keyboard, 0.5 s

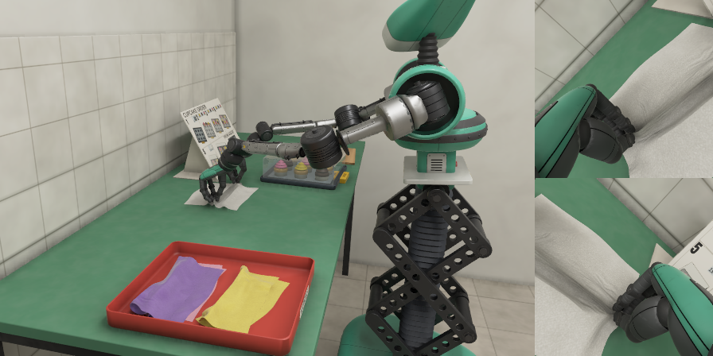R -115 559 1720, -3 100 -1, -98 -2 17, 0, tips 14 35 122, 21 46 124, 4 45 123, -12 47 122, -28 49 109. L -173 559 1533, -1 100 2, 92 2 -40, 0, tips 15 -35 123, 21 -46 124, 4 -44 124, -12 -47 122, -28 -49 109. Base. Camera 585, 1 30 95, 100 -2 0

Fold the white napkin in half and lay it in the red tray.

R> d2 r29 L> d3 r31 s1
